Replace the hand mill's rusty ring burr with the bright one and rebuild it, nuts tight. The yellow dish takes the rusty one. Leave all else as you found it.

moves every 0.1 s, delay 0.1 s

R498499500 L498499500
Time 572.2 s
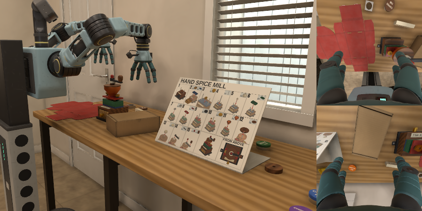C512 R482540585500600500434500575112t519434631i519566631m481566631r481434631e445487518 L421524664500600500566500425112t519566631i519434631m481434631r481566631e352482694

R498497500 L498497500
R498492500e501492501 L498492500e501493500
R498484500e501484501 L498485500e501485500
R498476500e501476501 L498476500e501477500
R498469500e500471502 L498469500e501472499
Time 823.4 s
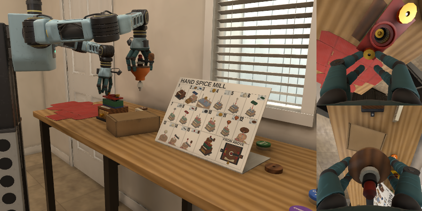C512 R480526573500600500575500567076t519455631i519547631m481547631r481455631e453486503 L426563636492600502472500404023t519519631i519480631m481482631r481518631e380500692

Ri508458491m508457491r503540491 L505500508500569499500t500486495i500521492m500517493r500483493
Ri508458491m508457491r503540491 L506500507500571500500r500486494
Ri508458491m508457491r503540491 L507499505501565500500t499487496i500520492m500510496r500490496
Ri508458491m508457491r503540491 L505499503501546500500m500506497
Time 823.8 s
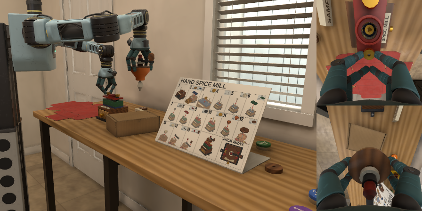C512 R480526573500600500575500567076t519455631i519547631m481547631r481455631e453486503 L428564639496600507415500448018t519517630i519482631m481494627r481507626e381499692

Ri508458491m508457491r503540491 Lt499490497i500516494m500502499r500498499
Ri508458491m508457491r503540491
Ri508458491m508457491r503540491 Lt499489496i500518493m500504498r500496498
Ri508458491m508457491r503540491 Lt499487495i500520492m500506497r500494497
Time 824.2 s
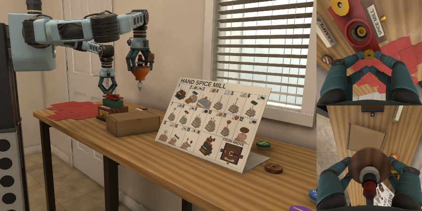C512 R480526573500600500575500567076t519455631i519547631m481547631r481455631e453486503 L430563639498600508403500476019t519517631i519482631m481494627r481507627e381498692

Ri508458491m508457491r503540491
Ri508458491m508457491r503540491 L499499500500502500500
Ri508458491m508457491r503540491 L499499500500504500500e501497500
Ri508458491m508457491r503540491 L501499500500513500500e501494501
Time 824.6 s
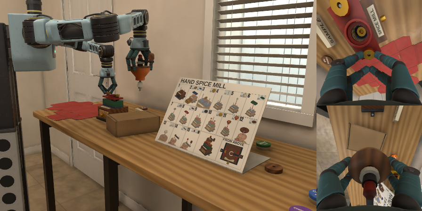C512 R480526573500600500575500567076t519455631i519547631m481547631r481455631e453486503 L430563639498600508403500476018t519517631i519482631m481494627r481507626e381498692

Ri508458491m508457491r503540491 L502499500500524500500
Ri508458491m508457491r503540491 L502500500500525500500
Ri508458491m508457491r503540491
Ri508458491m508457491r503540491 L500499500
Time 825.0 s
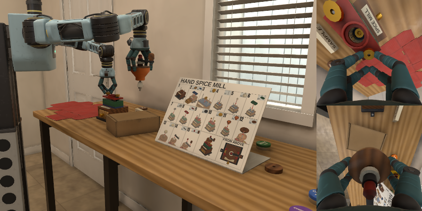C512 R480526573500600500575500567076t519455631i519547631m481547631r481455631e453486503 L431564640500600508400500497019t519516631i519482631m481494627r481507626e381497692

Ri508458491m508457491r503540491
Ri508458491m508457491r503540491
Ri508458491m508457491r503540491
Ri508458491m508457491r503540491
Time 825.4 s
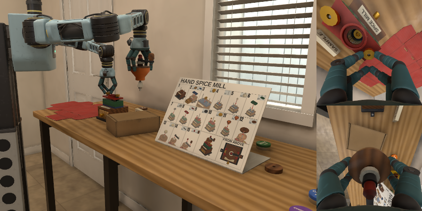C512 R480526573500600500575500567076t519455631i519547631m481547631r481455631e453486503 L431563640500600508400500501019t519517631i519482631m481494627r481507626e381497692

Ri508458491m508457491r503540491 Lt500493498i500512496m500503499r500497499
Ri508458491m508457491r503540491 L498500500500498500500t500499500i500501500m500501500r500499500
Ri508458491m508457491r503540491 L497500500500488500500t500502500i500498500m500498500r500502500
Ri508458491m508457491r503540491 L494500499500469500500t500504500i500496500m500496500r500504500
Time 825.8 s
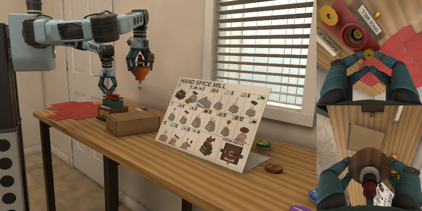C512 R480526573500600500575500567076t519455631i519547631m481547631r481455631e453486503 L431563640500600508400500498021t519518631i519480631m481493627r481507627e381497692

Ri508458491m508457491r503540491 L492500498500452499500t500505500i500496500m500495500r500505500
Ri508458491m508457491r503540491 L490500496500441499500
Ri508458491m508457491r503540491 L490499494500437500500i500499500m500492502r500507502
Ri508458491m508457491r503540491 L491499493500435500500m500491503r500509503
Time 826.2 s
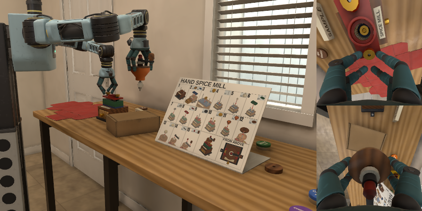C512 R480526573500600500575500567076t519455631i519547631m481547631r481455631e453486503 L428564639496600507417500444029t519522631i519477631m481488627r481512627e381498692

Ri508458491m508457491r503540491 L492499492500434500500t499500500m500490503r500509503
Ri508458491m508457491r503540491 L494500491500434500500r500507503
Ri508458491m508457491r503540491 L496500492500444500500m500495502r500505502
Ri508458491m508457491r503540491 L497500494500463500500m500497501
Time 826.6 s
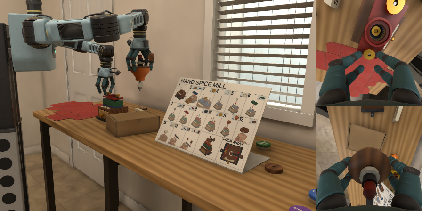C512 R480526573500600500575500567076t519455631i519547631m481547631r481455631e453486503 L426564636492600502473500404030t518523631i519477631m481479630r481521631e380501692

Ri508458491m508457491r503540491 L498499497500481500500
Ri508458491m508457491r503540491
Ri508458491m508457491r503540491
Ri508458491m508457491r503540491
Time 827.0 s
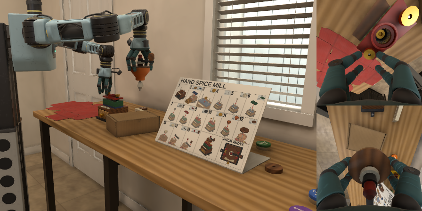C512 R480526573500600500575500567076t519455631i519547631m481547631r481455631e453486503 L426563635492600501489500401030t518523631i519477631m481478631r481522631e380501692

Ri508458491m508457491r503540491 Lt500495500i500505500m500504500r500495500
Ri508458491m508457491r503540491 L499500500500502499500
Ri508458491m508457491r503540491 L499500501500506499500t500495500i500505500m500504500r500495500
Ri508458491m508457491r503540491 L500500503500524500500t500499500i500502500m500502500r500499500e502496500
Ri508458491m508457491r503540491 L501499506500544500500t500495498i500508497m500506498r500493497
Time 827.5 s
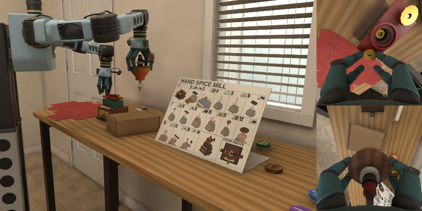C512 R479526573500600500575500567076t519455631i519547631m481547631r481455631e453486503 L426564636492600502482500402023t518519632i519480632m481481631r481518631e380501692

Ri508458491m508457491r503540491 L503499508500560500500t500490496i500515494m500513495r500487495
Ri508458491m508457491r503540491 L505499508500568500500t500487495i500521491m500518493r500482492
Ri508458491m508457491r503540491 L506499507500571500500i500519492m500514494r500486494
Ri508458491m508457491r503540491 L507499506500569500500i500516494m500506498r500493498
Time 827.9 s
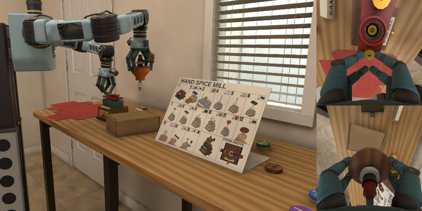C512 R480526573500600500575500567076t519455631i519547631m481547631r481455631e453486503 L428564638495600506424500435019t519517630i519482630m481493627r481506626e381499692

Ri508458491m508457491r503540491 L505499504500552500500t500490497i500515495m500502500r500498500
Ri508458491m508457491r503540491 L502499502500531500500t500489497i500517494m500504499r500496499e502493500
Ri508458491m508457491r503540491 Lt499488496i500519492m500506497r500494497
Ri508458491m508457491r503540491 Lt499487495i500521491m500507496r500493496
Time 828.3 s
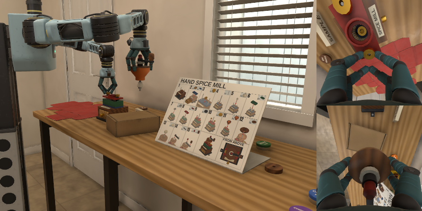C512 R479526573500600500575500567076t519455631i519547631m481547631r481455631e453486503 L430563640498600508403500475019t519517631i519482631m481493627r481506627e381497692

Ri508458491m508457491r503540491
Ri508458491m508457491r503540491 Lm500506497
Ri508458491m508457491r503540491
Ri508458491m508457491r503540491
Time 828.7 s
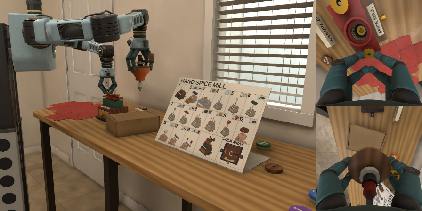C512 R479526573500600500575500567076t519455631i519547631m481547631r481455631e453486503 L430564640498600508403500476018t518517630i519482631m481493627r481505627e381497692

Ri508458491m508457491r503540491
Ri508458491m508457491r503540491
Ri508458491m508457491r503540491 L499499497500502500500
Ri508458491m508457491r503540491 L500499497500507500500
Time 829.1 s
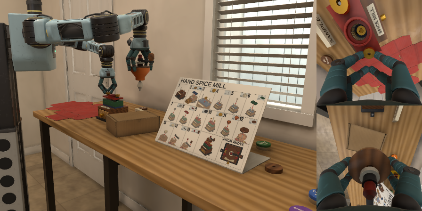C512 R479526573500600500575500567076t519455631i519547631m481547631r481455631e453486503 L430564640498600508403500476018t518516630i519482631m481493627r481505627e381497692

Ri508458491m508457491r503540491 L502499497500517500500
Ri508458491m508457491r503540491 L503499497500525499500
Ri508458491m508457491r503540491 L502499497500522499500
Ri508458491m508457491r503540491
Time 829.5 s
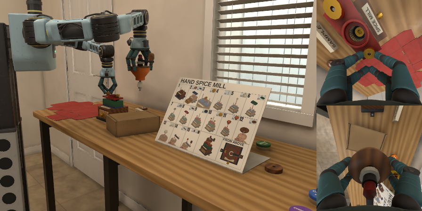C512 R480526573500600500575500567076t519455631i519547631m481547631r481455631e453486502 L431564640500600508400500497019t518517630i519482631m481493627r481505627e381497692

Ri508458491m508457491r503540491
Ri508458491m508457491r503540491 Lt500490497i501519493m500505498r500496498
Ri508458491m508457491r503540491 Lt500489496i501521491m500506497r500494497
Ri508458491m508457491r503540491
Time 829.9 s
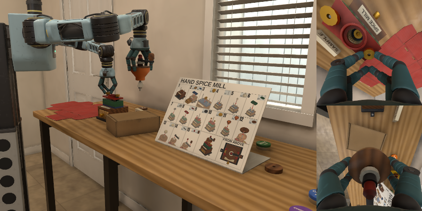C512 R480526573500600500575500567076t519455631i519547631m481547631r481455631e453486502 L431564640501600508400501502019t519517630i519482631m481493627r481506627e381497692

Ri508458491m508457491r503540491 Li501521491
Ri508458491m508457491r503540491 Lt500490497i501518493m500505498r500495498
Ri508458491m508457491r503540491 Lt500496499i500508498m500502499r500498499
Ri508458491m508457491r503540491 Lt500501500i500499500m500499500r500501500
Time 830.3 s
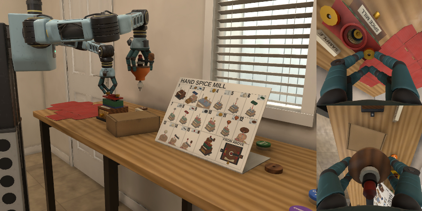C512 R480526573500600500575500567076t519455631i519547631m481547631r481455631e453486502 L431564640501600508400501501019t519517630i519482631m481493627r481506627e381497692

Ri508458491m508457491r503540491 Lt500503500i500497500m500497500r500503500
Ri508458491m508457491r503540491 Lt500505500i500496500m500495500r500505500
Ri508458491m508457491r503540491 Lt500515500i500486500m500482503r500519503
Ri508458491m508457491r503540491 Lt500524500i500476499m500469504r500532504
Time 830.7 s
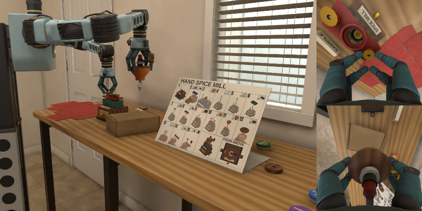C512 R480526573500600500575500567076t519455631i519547631m481547631r481455631e453486502 L431563639501600508400501502030t519523631i519477631m481488628r481511627e381497692

Ri508458491m508457491r503540491 Li500480500m500471504r500530504
Ri508458491m508457491r503540491 Lt500512500m500479501
Ri508458491m508457491r503540491 Lm500489500r500511500
Ri508458491m508457491r503540491
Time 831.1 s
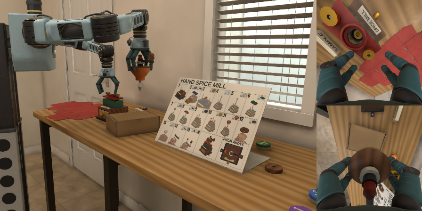C512 R480526573500600500575500567076t519455631i519547631m481547631r481455631e453486503 L431563639501600508400501502069t519543631i519458631m481460631r481540631e381497692

Ri508458491m508457491r503540491
Ri508458491m508457491r503540491 Lr500502500
Ri508458491m508457491r503540491 L499499500
Ri508458491m508457491r502540491
Ri508458491m508457491r502540491 L499494500
Ri508458491m508457491r502540491 L499487500
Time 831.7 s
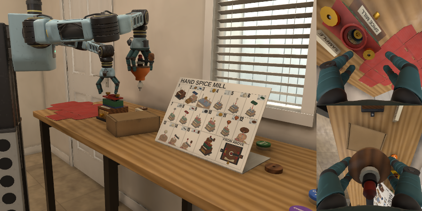C512 R480526573500600500575500567076t519455631i519547631m481547631r481455631e453486503 L431563640501600508400501502070t519543631i519457631m481458631r481543631e381497692

Ri508458491m508457491r502540491 L498480501500494500500
Ri508458491m508457491r502540491 L496475504500485499500
Ri508458491m508457491r502540491 L493477508499470498500
Ri508458491m508457491r502540491 L492480512499456497500
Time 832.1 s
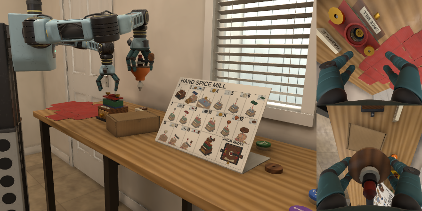C512 R480526573500600500575500567076t519455631i519547631m481547631r481455631e453486503 L431557640501600508400501493070t519543631i519457631m481458631r481543631e379494693

Ri508458491m508457491r502540491 L490485515499445496500
Ri508458491m508457491r502540491 L490487516499440496500
Ri508458491m508457491r502540491 L489489516499437496500
Ri508458491m508457491r502540491 L489489516498437496500
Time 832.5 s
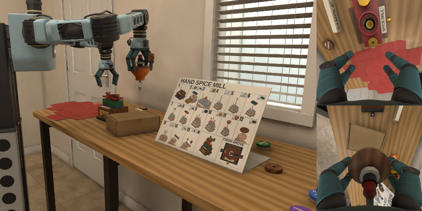C512 R480526573500600500575500567076t519455631i519547631m481547631r481455631e453486503 L428552645500600507421504439070t519543631i519457631m481458631r481543631e373494696

R496498503i508458491m508457491r502540491 L489489517498436496500
R492498507i508458491m508457491r502540491 L489489517499436496500e479495507
R485498517i508458491m508457491r502540491 L489489517499436497500e480495506
R477498527i508458491m508457491r502540491 L489489517499436497500e481493505
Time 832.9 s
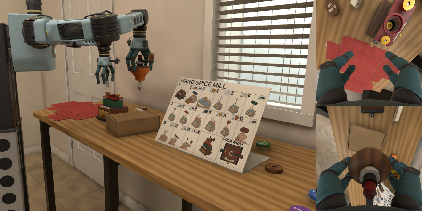C512 R478526574500600500575500567076t519455631i519547631m481547631r481455631e453486504 L425549650501600505479505402070t519543631i519457631m481458631r481543631e366492698

R468498538i508458491m508457491r502540491 L489489517498437498500
R460499547i508458491m508457491r502540491 L489490516498437498500
R455499553i508458491m508457491r502540491 L489489516499437498500
R453499556i508458491m508457491r502540491 L489489516499436498500
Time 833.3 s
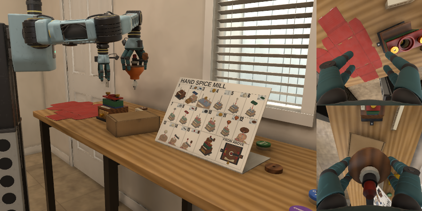C512 R469526586500600500575500567076t519455631i519547631m481547631r481455631e455485515 L422546656500600503547502412070t519543631i519457631m481458631r481543631e359491700

R453498557i508458491m508457491r502540491 L489489517499436498500
R453498557i508458491m508457491r502540491 L489489516499436499500
R453498556i508458491m508457491r502540491 L489489516498436499500
R453499556i508458491m508457491r502540491 L489489515498437499500
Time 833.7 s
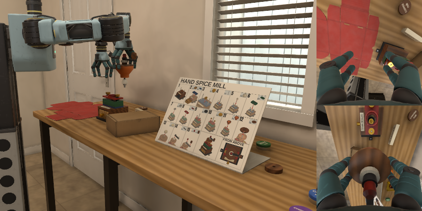C512 R455526605500600499575501567076t519455631i519547631m481547631r481455631e454484532 L419542661500600502593500463070t519543631i519457631m481458631r481543631e353490701

R455504553i508458491m508457491r502540491 L490489515499440499500
R458511548i508458491m508457491r502540491 L491490513499444500500
R469522535i508458491m508457491r502540491 L493492510499455500500
R481532520i508458491m508457491r502540491 L495494507499467500500
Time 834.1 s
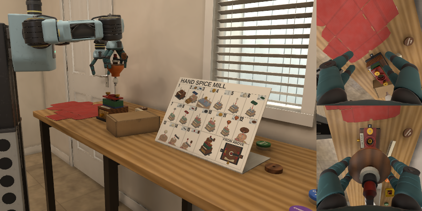C512 R441528623500600499575501567076t519455631i519547631m481547631r481455631e449485549 L416539667501600500596499527070t519543631i519457631m481458631r481543631e347490701

R492534508i508458491m508457491r502540491 L497496503500481500500
R498532501i508458491m508457491r502540491
R500525499i508458491m508457491r502540491
R499519498i508458491m508457491r502540491 L499499498500499500500
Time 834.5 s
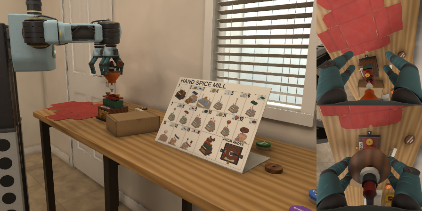C512 R438539627500600500575500567076t519455631i519547631m481547631r481455631e448490551 L415538668501600500588499548070t519543631i519457631m481458631r481543631e346490701

R499511499i508458491m508457491r502540491
Ri508458491m508457491r502540491
R499501498i508458491m508457491r502540491
Ri508458491m508457491r502540491
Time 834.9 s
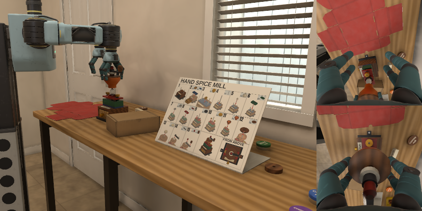C512 R438543627500600500575500567076t519455631i519547631m481547631r481455631e448491551 L415538668501600500587500549070t519543631i519457631m481458631r481543631e346490701

Ri508458491m508457491r502540491
Ri508458491m508457491r502540491
Ri508458491m508457491r502540491
Ri508458491m508457491r502540491
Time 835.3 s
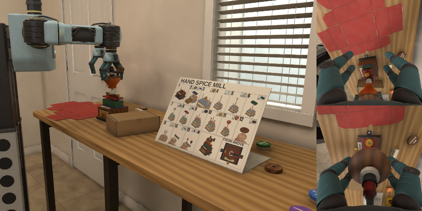C512 R438543627500600500575500567076t519455631i519547631m481547631r481455631e448491550 L415538668501600500587500549070t519543631i519457631m481458631r481543631e346490701

R499498498i508458491m508457491r502540491 L499499498
R500498497i508458491m508457491r502540491
Ri508458491m508457491r502540491
Ri508458491m508457491r502540491
